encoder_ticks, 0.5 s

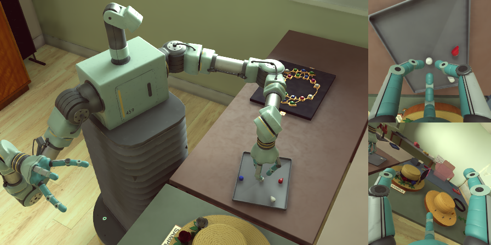R joints -6 38 75 143 -105 95 -127, 315 -385 293, 90 43 -7, 43 -90 5, 142, tips 0 -82 147, 71 41 147, -71 41 147. L joints 83 41 -84 96 -132 112 69, 522 222 49, -1 1 -100, 63 77 0, 26, tips 0 21 147, 18 -11 146, -18 -10 147. Torso joints 247. Base. Camera 1154 -557 1222, -60 43 -68, 62 78 -6
1981,2481,2899,3674,850,3132,608,142,0,-82,147,71,41,147,-71,41,147,2997,2509,1088,3136,550,3327,2830,26,0,21,147,18,-11,146,-18,-10,147,247,0,0,2048

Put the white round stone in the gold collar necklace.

1981,2481,2899,3674,850,3132,607,142,0,-82,147,71,41,147,-71,41,147,2988,2508,1089,3136,545,3317,2834,26,0,21,147,19,-11,146,-18,-11,147,247,0,0,2048
